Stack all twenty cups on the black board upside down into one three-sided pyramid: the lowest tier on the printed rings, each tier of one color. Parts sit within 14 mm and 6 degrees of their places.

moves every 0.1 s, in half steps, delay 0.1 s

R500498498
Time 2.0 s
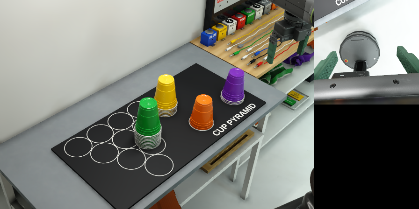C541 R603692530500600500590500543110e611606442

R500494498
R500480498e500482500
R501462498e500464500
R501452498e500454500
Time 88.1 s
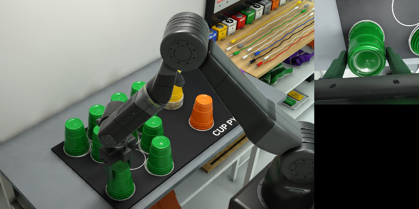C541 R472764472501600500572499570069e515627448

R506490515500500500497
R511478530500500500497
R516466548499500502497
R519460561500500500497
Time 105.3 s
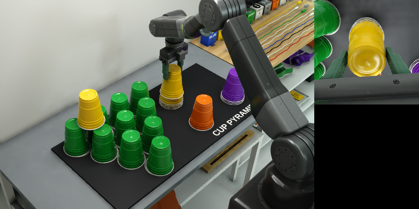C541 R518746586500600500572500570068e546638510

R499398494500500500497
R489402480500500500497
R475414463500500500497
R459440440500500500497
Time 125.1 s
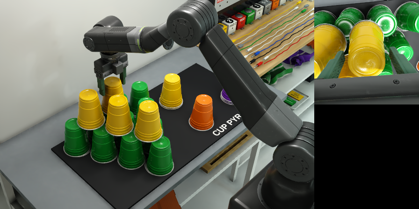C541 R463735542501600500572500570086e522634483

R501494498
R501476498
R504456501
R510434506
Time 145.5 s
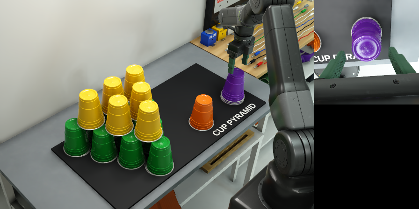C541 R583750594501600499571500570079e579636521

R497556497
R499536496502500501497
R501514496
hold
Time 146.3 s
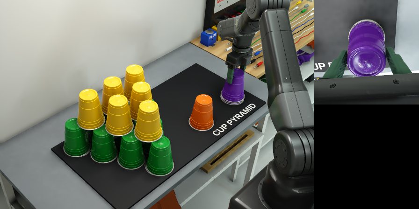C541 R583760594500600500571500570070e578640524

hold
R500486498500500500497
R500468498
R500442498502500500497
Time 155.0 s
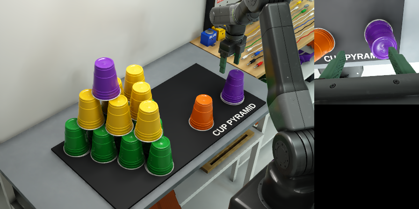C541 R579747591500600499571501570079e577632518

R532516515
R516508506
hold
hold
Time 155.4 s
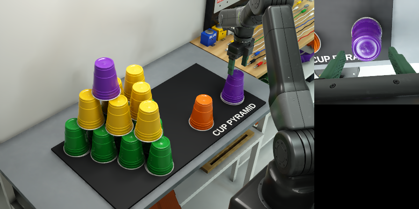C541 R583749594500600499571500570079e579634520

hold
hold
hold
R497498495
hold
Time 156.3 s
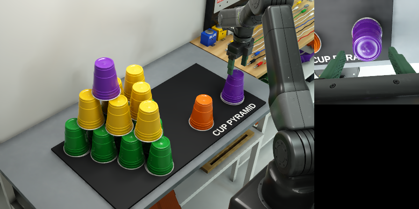C541 R583749593500600499571500570079e579634520

R501558498
R501564498
R501548498
R501526496502500500496
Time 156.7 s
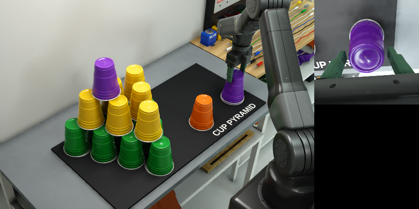C541 R583762594500600499571500570071e578641525

hold
hold
R500498498500500502497
hold
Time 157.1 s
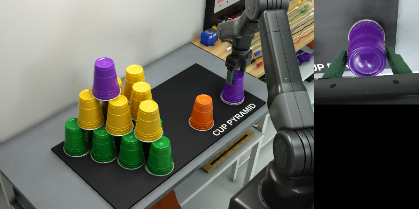C541 R583762593500600500571500570070e578641525

R499498496500500500497
hold
R500496498500500500497
R501478498
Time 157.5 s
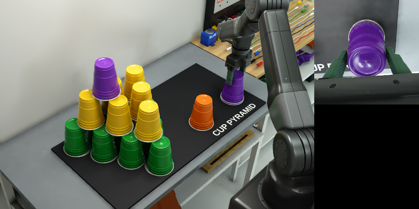C541 R583762593500600500571500570070e578641525

R501456498
R499432496500500500497
R499414496500500500497
R497402497500500500497
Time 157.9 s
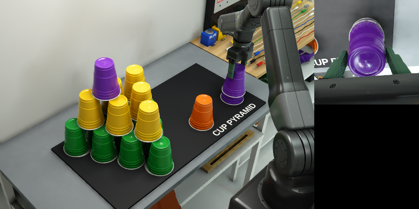C541 R583746593500600500571500570068e579634520

R492396494500500500497
R482396486500500500497
R472400478500500500497
R459408467500500500497
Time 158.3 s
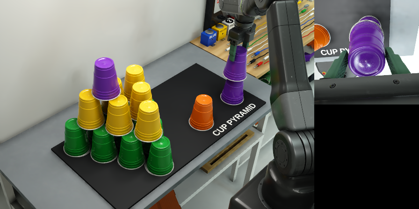C541 R578725590500600500572500570067e579623510

R449416459500500500497
R439428451
R431440445500500500497
R424452442
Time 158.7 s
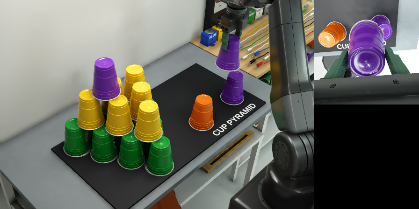C541 R567712581500600500571500570066e575613497

R421460439498500500497
R419470437
R417474438500500500500
R417478436500500500497
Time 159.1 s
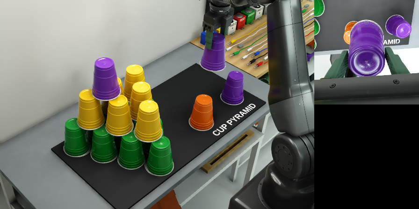C541 R549705568500600500572500570066e569607487

R417480436
R417480436
R417482436
R417480436
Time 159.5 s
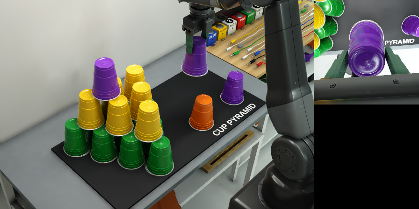C541 R529701553501600500572500570066e565604477

R419480435
R419480435
R417482436
R417484438
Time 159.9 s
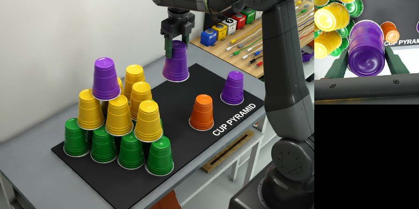C541 R513697541501600500572500570066e560603470

R417486438
R417490436
R419496435
R424508440
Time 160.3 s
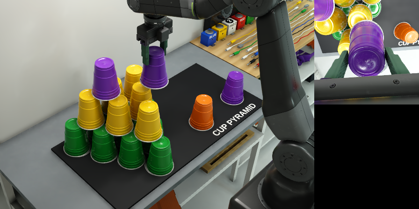C541 R495695527501600500572499570066e554603464

R434516450
R457524467
R479526482
R494516493
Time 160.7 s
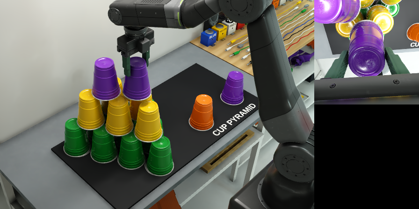C541 R484701520501600500572500570066e548606463

hold
hold
hold
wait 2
R504500501
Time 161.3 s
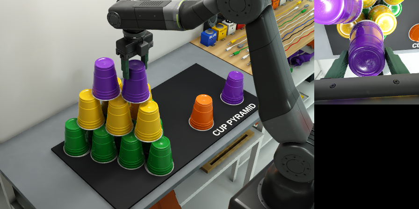C541 R484701520500600500572500570066e547606463

R506500501
hold
hold
hold
R502508500
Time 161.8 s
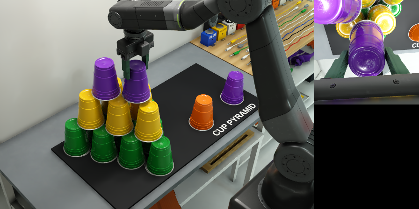C541 R485701520500600500572500570066e548606463

R502518500
R502516500
R502508500500500500520
hold
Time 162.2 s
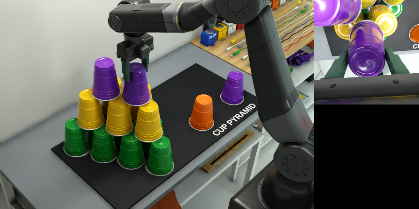C541 R485704520500600500572500570066e547606464

hold
hold
R501496498
R501478498
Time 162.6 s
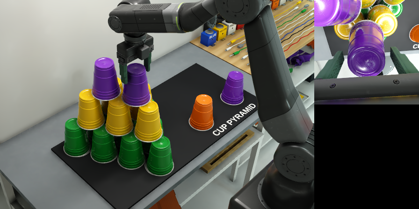C541 R485704520501600500572500570086e547606464

R504454501
R514432507
R525422517500500500497
R547442532
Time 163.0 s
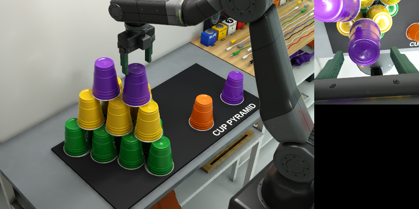C541 R487691522500600500571500570086e551604462

R567474546
R577510555
R577536555
R577550554502500500497
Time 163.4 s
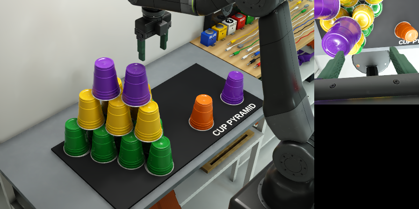C541 R502692533500600499571500570083e557602466

R576552552
R576550552
R575550554
R575552554
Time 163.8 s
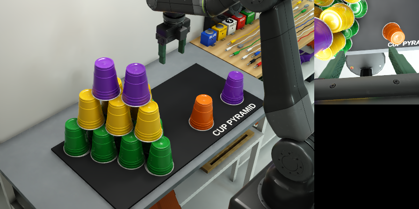C541 R518703545500600500571500570080e560604473

R574552552
R574552550
R574550552
R574552552
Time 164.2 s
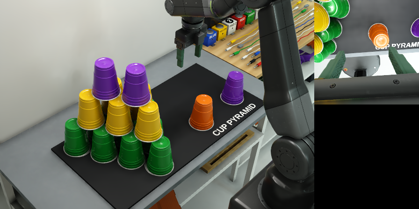C541 R536716558500600500571500570080e562608483

R574552552
R574550552
R574550552
R574552552
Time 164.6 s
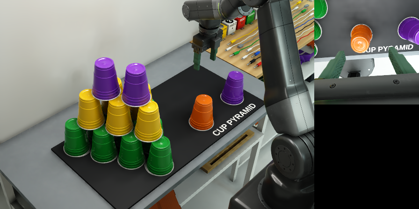C541 R551728570500600500571500570080e566614495

R572552553
R572550553
R572550553
R574550552
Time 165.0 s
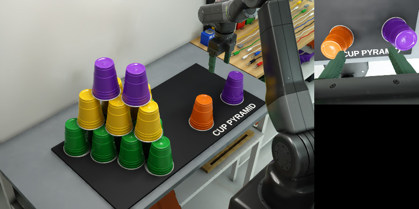C541 R567739582500600500571500570080e571622507

R571550549
R564546544
R554538538
R541528527
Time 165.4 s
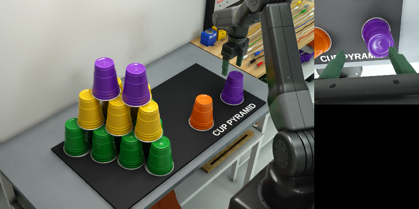C541 R579748591500600500571500570080e577632518

R529518518
R514508509
hold
hold
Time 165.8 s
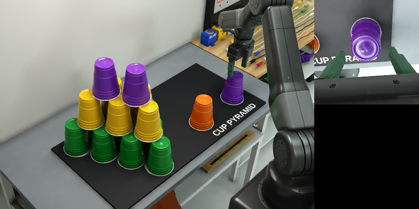C541 R583751594500600500571500570080e579635521

hold
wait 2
R497496495
hold
hold
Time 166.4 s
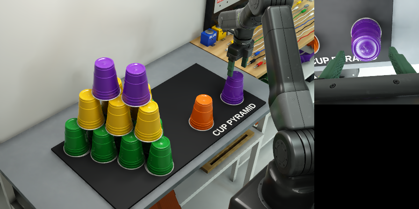C541 R583751593500600500571500570080e579635520

hold
R501530498500500500497
R501558498
R500564498
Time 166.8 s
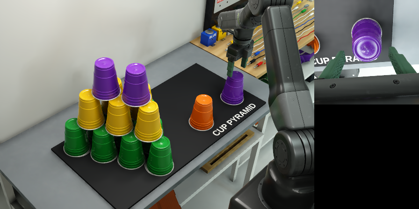C541 R583755593500600500571500570080e578638523

R500548498
R500526498500500500497
hold
hold
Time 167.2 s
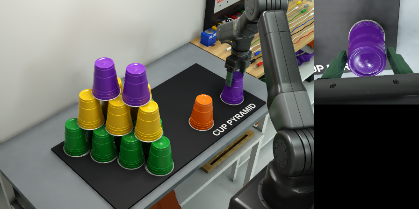C541 R583764594500600499571500570074e578642526

R501496498502500500497
hold
R499498496500500500497
hold
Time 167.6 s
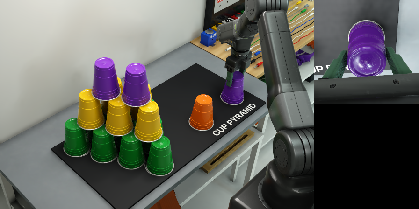C541 R583764594501600500571500570070e578642525

R500494498500500500497
R497478497500500500497
R492458494500500500497
R478436487500500500497
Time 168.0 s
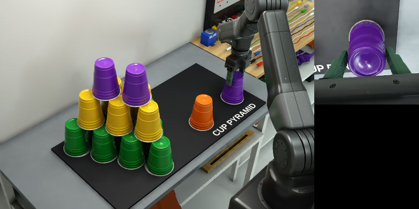C541 R582761593500600500571500570068e578639524

R465422482500500500497
R449418475500500500497
R437422468500500500497
R428428464500500500497
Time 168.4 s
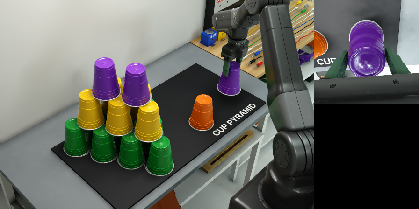C541 R573745589501600500571500570067e573629514

R423432463
R418436460500500500497
R416440460
R416442459499500502497
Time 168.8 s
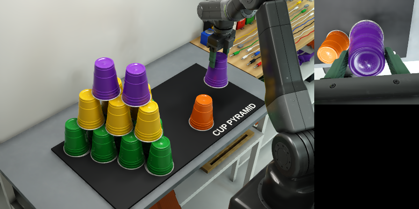C541 R554730580501600500572499570066e567620504

R416446459
R414446459500500500500
R414448459500500500497
R414446459
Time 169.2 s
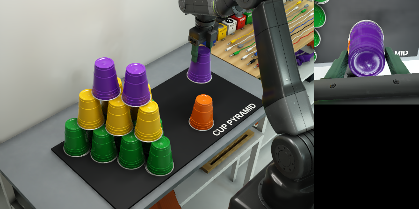C541 R538720573500600500572500570066e561615494

R414446459
R414446459
R414448459
R414448459
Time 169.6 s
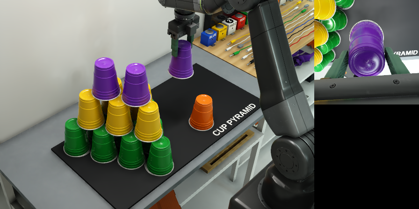C541 R519708564500600500572500570066e555613486

R414448459
R414450457
R412454458
R409464456
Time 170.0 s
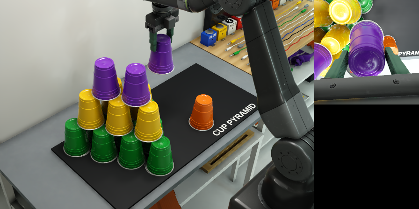C541 R501698556500600500572500570066e548613481

R409474456
R418498460
R432520467
R458534481
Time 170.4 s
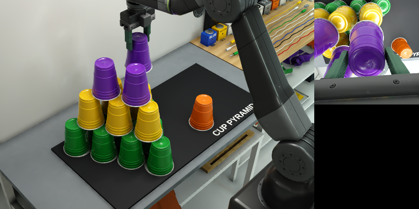C541 R482695547500600500572500570066e540616478

R484536492
R499524496
hold
hold
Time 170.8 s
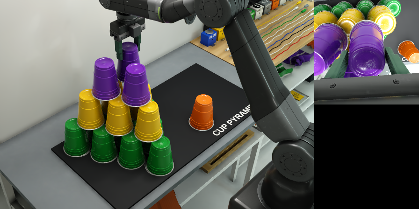C541 R478701545500600500572500570066e538618478

hold
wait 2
R504498501
hold
hold
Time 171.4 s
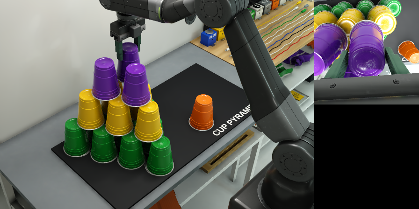C541 R478701545500600500572500570066e538618479

hold
R502510500
R502520500
R502518500
R501508498500500500520
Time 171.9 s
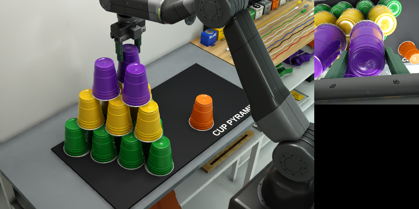C541 R478704545500600500572500570066e537619479

hold
hold
hold
hold
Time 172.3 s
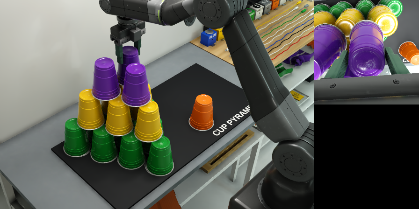C541 R478705545500600500572500570082e537619479

hold
R502494500
R504476499
R506454499
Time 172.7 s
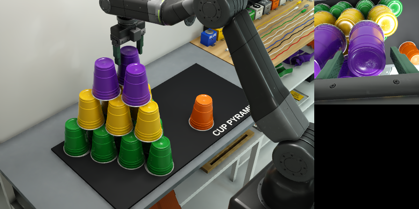C541 R478703545500600500572500570086e538618479

R515434501
R532430503500500500497
R565458507
R595496510
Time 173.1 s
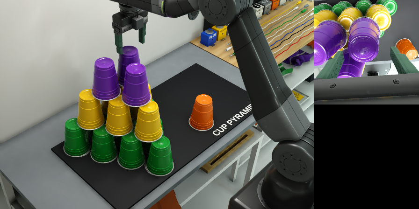C541 R485691546500600500572500570086e544613477

R606526514
R606540514
R602546513500500500497
R601548511
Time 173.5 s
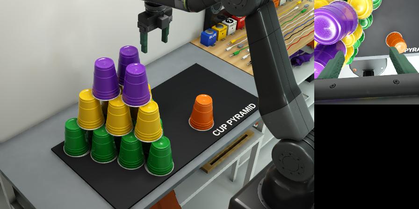C541 R505697549500600500572501570080e555607476

R599554511
R595558510
R591564509
R584572508501500498500
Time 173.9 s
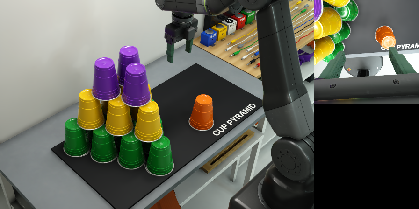C541 R528711552499600499572501570080e562606479

R576580508
R567588506
R557594505
R544598504
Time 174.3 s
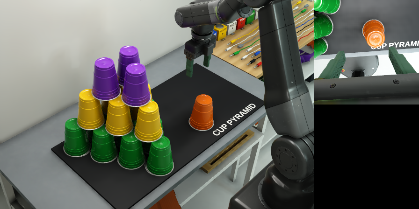C541 R541728554500600500572500570080e563610488

R529594501
R516582500
R508560498
R503540497
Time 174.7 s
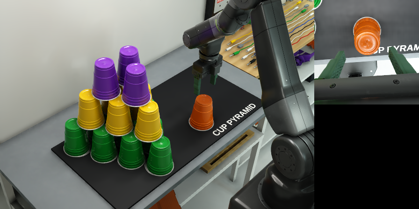C541 R547747555500600500572500570080e560618497

R503520497
hold
hold
hold
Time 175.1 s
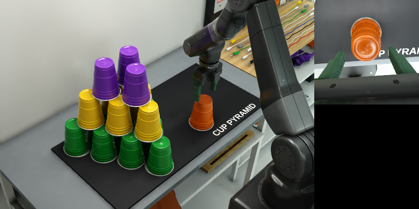C541 R547751555500600500572500570080e559619499

hold
R500498498
R497498497
hold
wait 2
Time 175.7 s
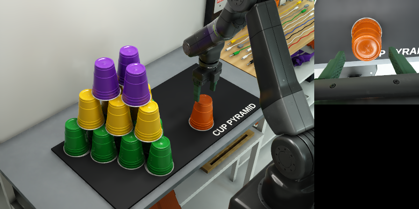C541 R547751555500600500572500570080e559619499

R501528498500500500497
R501558498
R500564500
R500548500
